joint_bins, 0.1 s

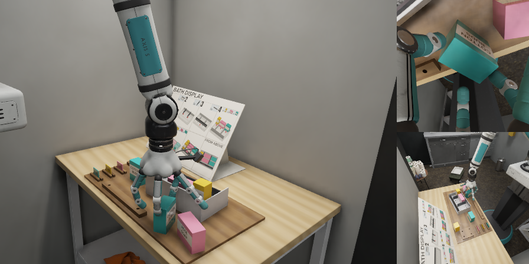R joints 33 45 119 0 16 142, 418 -229 84, 0 0 -100, -100 -9 0, 73, tips 0 -44 147, 113 -37 129, 26 36 147, -26 36 147, -113 -37 129. Torso joints 885. Base. Camera -63 -767 518, 72 62 -32, 67 -74 4

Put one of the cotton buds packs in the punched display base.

128 128 128 128 128 128 101 128 129 128 128 128 128 127 127 128 129 127 128 128 128 128 128 128 128 128
